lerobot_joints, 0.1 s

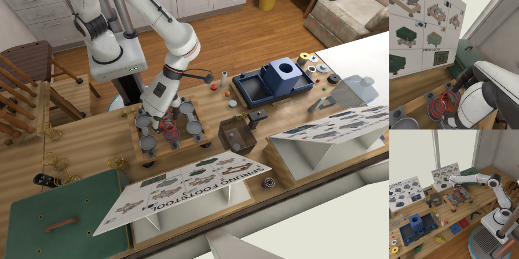R joints -30 29 85 -66 86 80, 664 183 208, 0 -3 -100, 48 -88 3, 36, tips 22 27 177, 22 103 178, 9 64 89, -14 61 79, -32 59 72. Torso joints 515. Base. Camera 1019 174 798, -44 14 -89, 35 93 -2
{"j1.pos": -29.6, "j2.pos": 29.0, "j3.pos": 84.7, "j4.pos": -65.7, "j5.pos": 86.2, "j6.pos": 80.5, "grip.pos": 26, "thumb_x.pos": 22.2, "thumb_y.pos": 26.8, "thumb_z.pos": 177.0, "index_x.pos": 21.5, "index_y.pos": 103.4, "index_z.pos": 178.1, "middle_x.pos": 8.9, "middle_y.pos": 64.1, "middle_z.pos": 89.2, "ring_x.pos": -14.3, "ring_y.pos": 60.8, "ring_z.pos": 79.0, "little_x.pos": -31.5, "little_y.pos": 59.1, "little_z.pos": 71.9, "t1.pos": 515.2, "forward.pos": 0.0, "left.pos": 0.0, "turn_left.pos": 0.0}

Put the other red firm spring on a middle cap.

{"j1.pos": -29.7, "j2.pos": 29.2, "j3.pos": 84.6, "j4.pos": -65.8, "j5.pos": 86.1, "j6.pos": 80.7, "grip.pos": 15, "thumb_x.pos": 23.1, "thumb_y.pos": 36.9, "thumb_z.pos": 175.8, "index_x.pos": 22.5, "index_y.pos": 94.3, "index_z.pos": 176.9, "middle_x.pos": 8.9, "middle_y.pos": 63.5, "middle_z.pos": 89.6, "ring_x.pos": -14.5, "ring_y.pos": 61.1, "ring_z.pos": 78.7, "little_x.pos": -31.0, "little_y.pos": 59.1, "little_z.pos": 71.8, "t1.pos": 515.2, "forward.pos": 0.0, "left.pos": -0.2, "turn_left.pos": 0.0}
